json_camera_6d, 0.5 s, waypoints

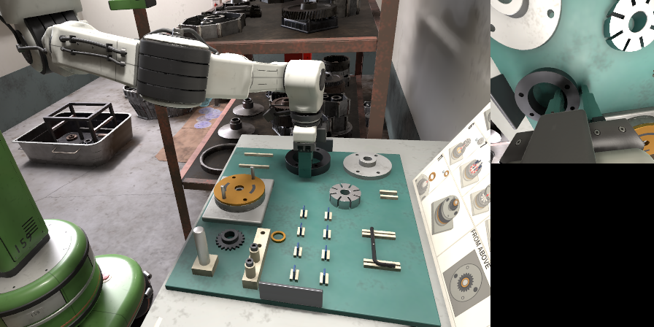R 149 10 882, 8 85 52, -23 52 -82, 36. Base. Camera 507, -8 -85 -52
{"arm": {"position": [0.149, 0.010, 0.882], "rotation": [0.969, 0.052, -0.242, -0.233, 0.520, -0.822], "gripper": 0.036}, "base": [0.000, 0.000, 0.000]}

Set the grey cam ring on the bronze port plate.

{"arm": {"position": [0.149, 0.013, 0.882], "rotation": [0.969, 0.052, -0.243, -0.234, 0.520, -0.821], "gripper": 0.000}, "base": [0.000, 0.000, 0.000]}
